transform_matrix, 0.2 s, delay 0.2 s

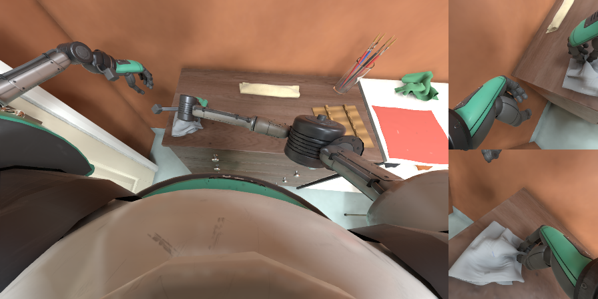R 425 188 172, -1 0 -100, 99 15 -1, 1, tips 15 38 125, 21 54 126, 4 55 126, -13 51 122, -29 53 110. L 477 394 257, 0 0 -100, -87 49 0, 23, tips 15 -28 124, 21 -66 125, 4 -66 125, -13 -65 122, -28 -68 109. Base. Head 9 66. Camera 71 9 720, 38 6 -92, 15 -99 0
right matrix: -0.154 0.988 -0.007 0.425 0.988 0.154 0.000 0.188 0.001 -0.007 -1.000 0.172; gripper: 0.001; thumb: 0.015 0.038 0.125; index: 0.021 0.054 0.126; middle: 0.004 0.055 0.126; ring: -0.013 0.051 0.122; little: -0.029 0.053 0.110
left matrix: -0.492 -0.870 -0.004 0.477 -0.870 0.492 0.002 0.394 0.001 0.005 -1.000 0.257; gripper: 0.023; thumb: 0.015 -0.028 0.124; index: 0.021 -0.066 0.125; middle: 0.004 -0.066 0.125; ring: -0.013 -0.065 0.122; little: -0.028 -0.068 0.109
base: 0.000 0.000 0.000
head: 0.150 1.148

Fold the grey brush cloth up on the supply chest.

right matrix: -0.153 0.988 -0.008 0.425 0.988 0.153 -0.001 0.187 0.001 -0.008 -1.000 0.171; gripper: 0.048; thumb: 0.015 0.016 0.124; index: 0.021 0.082 0.124; middle: 0.004 0.076 0.126; ring: -0.013 0.076 0.122; little: -0.027 0.079 0.109
left index: 0.021 -0.067 0.125; middle: 0.004 -0.065 0.125; ring: -0.013 -0.066 0.122
head: 0.147 1.147
